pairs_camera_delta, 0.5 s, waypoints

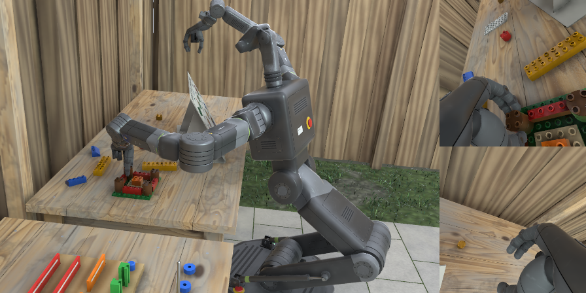R -122 -453 2050, -6 92 38, -88 -23 42, 44, tips 15 17 124, 24 76 125, 6 76 126, -10 40 66, -22 40 59. L -323 79 1544, -6 92 38, 16 39 -91, 28, tips 15 -23 124, 24 -66 125, 6 -66 124, -10 -42 56, -22 -42 51. Base. Camera 724, 6 -92 -38

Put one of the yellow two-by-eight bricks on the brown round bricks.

R: position x=+1 y=-1 z=+0 rotation rx=+0.0 ry=+0.3 rz=+0.4 grip=-1 thumb thumb_x=+0 thumb_y=+0 thumb_z=+0 index index_x=+0 index_y=+0 index_z=+0 middle middle_x=+0 middle_y=+0 middle_z=+0 ring ring_x=+0 ring_y=+0 ring_z=+0 little little_x=+0 little_y=+0 little_z=-1 | L: position x=+28 y=-46 z=+8 grip=+27 thumb thumb_x=+0 thumb_y=+12 thumb_z=+0 index index_x=+0 index_y=-15 index_z=+0 middle middle_x=+0 middle_y=-15 middle_z=+1 ring ring_x=+0 ring_y=+3 ring_z=+5 little little_x=+1 little_y=+2 little_z=+7 | base forward=+0 left=+0 turn_left=+0.0
